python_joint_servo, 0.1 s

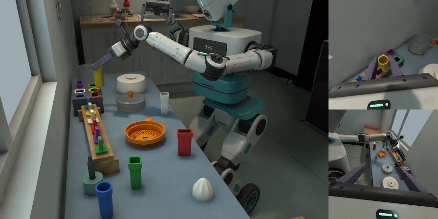R joints 103 126 -39 124 -23 82 -26, 217 -307 338, 64 64 -42, 74 -67 11, 128. L joints 89 -5 -62 61 -111 59 7, 625 -210 202, 47 -68 -57, -82 -57 0, 39. Torso joints 202. Base. Camera 1182 862 546, -60 -68 -43, -75 66 0
right.servo_j([1.791, 2.203, -0.685, 2.172, -0.406, 1.425, -0.447])
right.gripper.move(0.128)
left.servo_j([1.560, -0.079, -1.080, 1.060, -1.945, 1.032, 0.118])
left.gripper.move(0.039)
torso.move(0.202)
base.move(0.000, 0.000, 0.000)

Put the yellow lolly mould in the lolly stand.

left.servo_j([1.561, -0.170, -1.099, 0.949, -1.960, 0.985, 0.102])
left.gripper.move(0.029)
